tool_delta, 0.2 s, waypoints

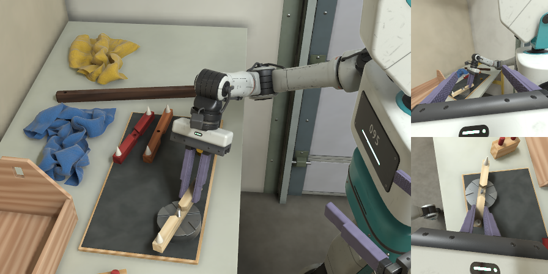R -40 879 777, -20 88 -43, -91 0 42, 21. L 248 594 521, -48 7 88, 88 -1 48, 128. Base. Camera 940, 0 67 74, 100 0 0

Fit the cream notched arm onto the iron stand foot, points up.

R500500501500499500479 L500500500 B500500500
